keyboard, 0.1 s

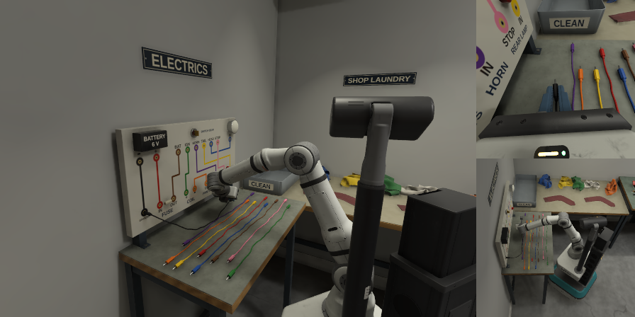R -32 458 1102, 26 63 73, 94 0 -33, 10. Base. Camera 492, 0 23 97, 100 0 0

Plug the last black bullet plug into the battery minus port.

> a8 r14 s17 q3 x10
